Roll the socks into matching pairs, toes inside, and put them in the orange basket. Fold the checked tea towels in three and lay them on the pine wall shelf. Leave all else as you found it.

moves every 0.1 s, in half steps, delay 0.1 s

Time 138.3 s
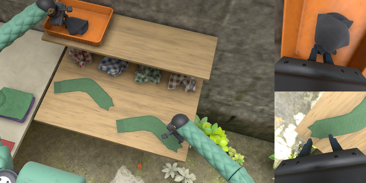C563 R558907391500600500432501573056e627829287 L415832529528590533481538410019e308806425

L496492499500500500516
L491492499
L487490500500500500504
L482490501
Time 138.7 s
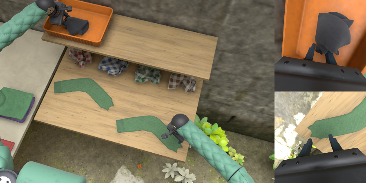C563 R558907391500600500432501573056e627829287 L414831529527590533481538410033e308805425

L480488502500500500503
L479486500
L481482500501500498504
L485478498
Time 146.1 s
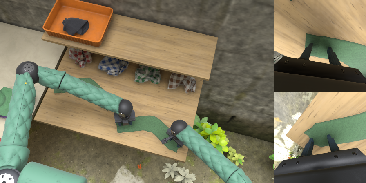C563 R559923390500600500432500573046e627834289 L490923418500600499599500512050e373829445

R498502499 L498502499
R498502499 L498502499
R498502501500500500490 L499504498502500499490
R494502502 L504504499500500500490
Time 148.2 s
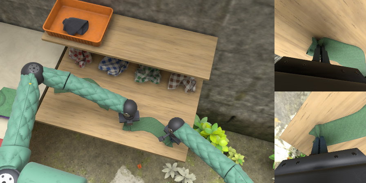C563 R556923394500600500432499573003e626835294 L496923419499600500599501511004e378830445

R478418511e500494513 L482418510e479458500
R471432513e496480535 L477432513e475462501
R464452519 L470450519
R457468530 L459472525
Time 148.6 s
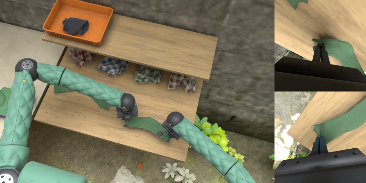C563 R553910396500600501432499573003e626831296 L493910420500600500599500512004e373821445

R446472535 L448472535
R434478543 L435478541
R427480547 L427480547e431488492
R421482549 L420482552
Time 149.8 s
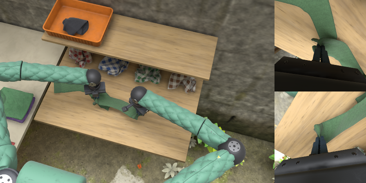C563 R507899426500600500432500574003e606830348 L448900451500600500599500511004e326816435

R428502545e442506576 L430502544e452504479
R426504546 L428504545
R429504547 L428506545
R430510544 L428510545
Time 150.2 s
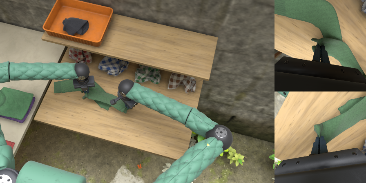C563 R492900436500600500432500573003e595831364 L433900461500600500599500512004e314816430

R428510545 L429510547e463514480
R428512545 L430512546e469506482
R430514544e427514562 L430514544
R430520544 L430516544
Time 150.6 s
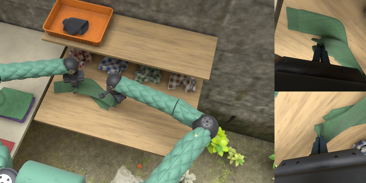C563 R479902445500600500432500573003e582834377 L419903469500600500599500512004e304818424

R430518544 L428516545
R431524542 L429522542
R434522543 L431522542
R444520536 L445520533
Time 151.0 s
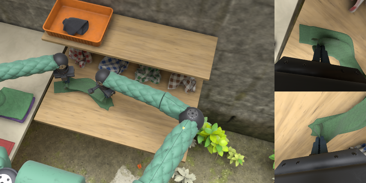C563 R462908456500600500432500573003e567837387 L402908480500600500599500512004e296820419

R460514525e445512531 L461514524
R481504512e466506519 L481504512
R496498501
hold
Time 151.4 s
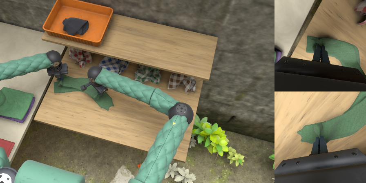C563 R452911462500600500432500573003e558838393 L393912486500600500599500512004e293822417

hold
hold
hold
L501498498
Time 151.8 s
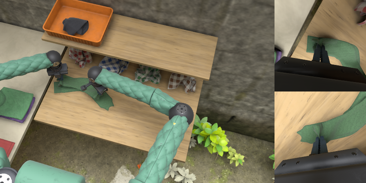C563 R452911462500600500432500573003e558839393 L393912486499600500599501512004e293822416

hold
L503496497
hold
hold
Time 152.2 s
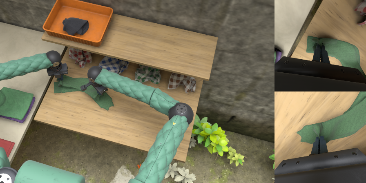C563 R452912462500600500432500573003e558839393 L393912486499600500599501512004e293822417

hold
R507508496 L501508496
R510520493 L502518493
R512526490 L503524491
R511524488 L503524491e516512512
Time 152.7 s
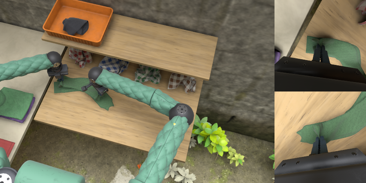C563 R453913461500600500432500573003e559840392 L393913486499600500599501512004e293823417

R511524488 L505522490e516510512
R509524487 L507522489e516510512
R506522486 L510522486
R504518486 L510520484
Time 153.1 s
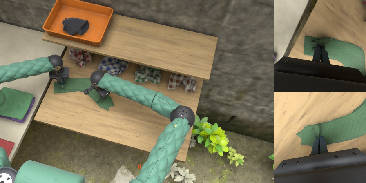C563 R455919460500600500432500573003e560843391 L394919484499600500599501512004e294824418

R503512489 L507512488
R503502495 L503504495
L501498498
hold
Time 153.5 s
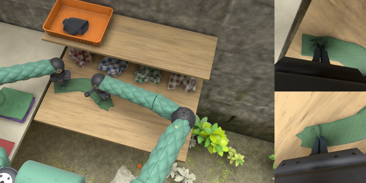C563 R456923458500600500432500573003e561845390 L396923482499600500599501512004e295825418

hold
R501496498500500500510 L491498497500500500510
R501496496500500500514 L480498498500500500524
R503496495 L474498497
R503494495500500500509 L480498496500500500536
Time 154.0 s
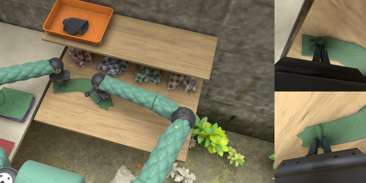C563 R456923458500600500432500573017e561845390 L394923482499600500599501512005e293826417

R505494494 L484500495
R505494494500500500509 L488498495500500500514
R506494494 L493498496
R506490492 L496498495
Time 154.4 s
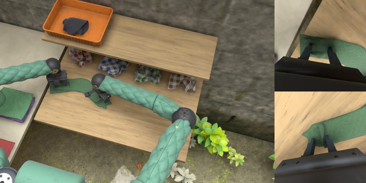C563 R457922457500600500432500573035e562845390 L390923482500600500599500512055e291826415

R510484491 L500490492
R512478490 L503482491
R517468487 L510468491
R520458483 L515456489
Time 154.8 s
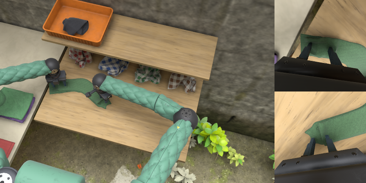C563 R458920456500600500432500573035e564843388 L390922481500600500599500512055e290826414

R524450482e515476493 L519446488e511482509
R524452484e515474493 L520446490
R516466491 L515462493
R506488494 L506486494
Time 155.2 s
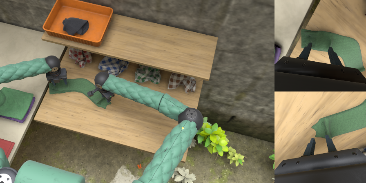C563 R463911453500600500432500573035e569837386 L393912479500600500599500512055e290822414

R501498498 L501496498
hold
R503496495500500500503 L503496497
R512488486501498504500 L519492492500508500500
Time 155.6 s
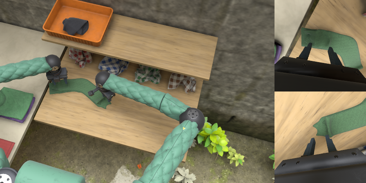C563 R463909452500600500432500573035e570837386 L393911479500600500599500512055e290821414

R525478478504494505503 L538490488502516499500
R541468464505490509500 L561488481502526499500
R549462456504486513504 L576488477500532500503e557498541
R556458449505486515500 L586488474500536500500e564496545
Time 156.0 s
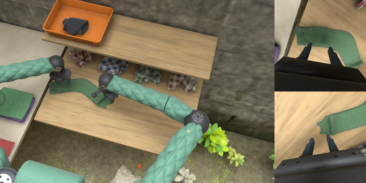C563 R468906448497600502429496571041e577836380 L401910477500600500600500501055e294821417

R556458449507486517504 L588490473500538500500e568498544
R556458450507486515500e566504430 L585492472500538500500e567500540
R554458450505484515505e564500428 L586494472500538500503e572506543
R553454455505488517500e561494425 L586492472500534500500e571502541
